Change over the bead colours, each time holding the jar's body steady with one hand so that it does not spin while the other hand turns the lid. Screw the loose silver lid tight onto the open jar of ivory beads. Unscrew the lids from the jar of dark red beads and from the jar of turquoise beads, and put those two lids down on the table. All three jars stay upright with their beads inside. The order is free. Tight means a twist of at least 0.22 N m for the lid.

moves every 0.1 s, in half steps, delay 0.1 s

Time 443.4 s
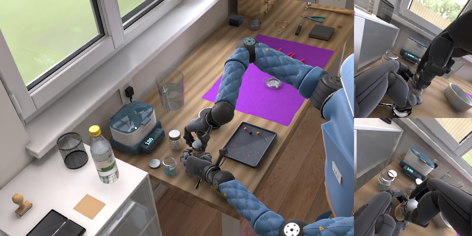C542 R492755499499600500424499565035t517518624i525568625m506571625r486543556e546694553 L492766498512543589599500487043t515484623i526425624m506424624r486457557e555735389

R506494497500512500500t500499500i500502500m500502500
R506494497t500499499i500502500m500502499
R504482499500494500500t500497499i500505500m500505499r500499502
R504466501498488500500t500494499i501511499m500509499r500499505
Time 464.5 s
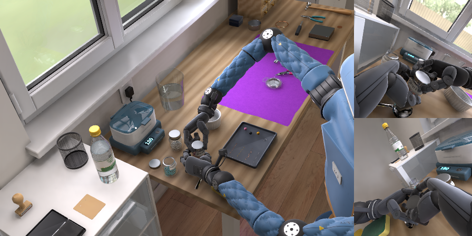C542 R494758498518544412402510485015t516526623i526569624m506546562r486543557e569697571 L492766498512543589599500487043t514483623i526424625m506423625r486457557e555734389

R502494502t505539483i497461481 L510500498
Rt501514496i499485496m500500501 Lt509445473i499529491m499528490
R501492504t500499500i500501500
R501490506i500502500m500500501 L507500497
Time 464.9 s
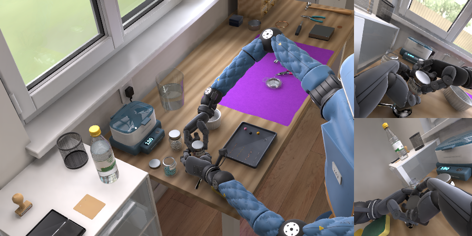C542 R494758498518544412402510485017t516524623i526569624m506546561r486543557e569697571 L492766498512544589599500486043t513483623i526424625m506423625r486457557e555734389

R500486510t500500499i500503500
R500484512t500500499i500502500
R501478514t501496500i501505500m500499502r500499502 L507498497
R500472512502502502500t501489500i501512500m500499506r500499505
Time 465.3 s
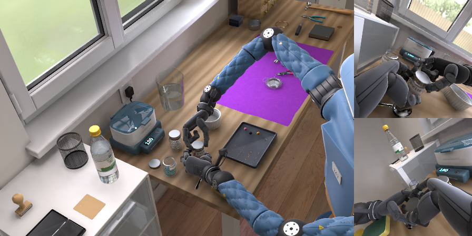C542 R493756500518544412402510484024t516520623i526574625m506545562r486543557e570696571 L492766498513544589599500486043t514483623i526424625m506423625r486457557e555734389

R501470506511508502500t501488500i501513500r500499505
R504474499519516504500t501493500i501506500m500500506r500499505
R506472499522522506500t500499500i500499500m500500506r500499505
R508472498527530503500t500502500i500495500m500500505r500499504 Lt511445473i498529491m499529489
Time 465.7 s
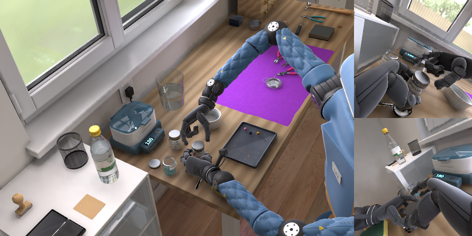C542 R492751501509552415401509494039t517509623i527586625m506544570r487541563e574690572 L493766498513544589599500486043t513483623i526424625m506423625r486457557e555734388

R505472495536538497500m500500504
R505476493541544490500e485374432
R504482491542546484500e471378410
R505492493541546480500e461392391
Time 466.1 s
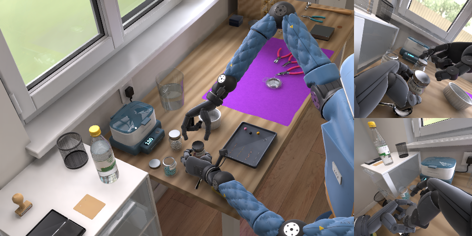C542 R492746501489574433404510527035t517511623i527582625m506544575r487541566e575668563 L493766497513544589599500486043t515483623i526424625m506423625r486457557e555734388

R504494491539546478500e456408378
R502496489537548479500e453434381
R500496488536548477500e447476416
R500500490536548475500e438514453
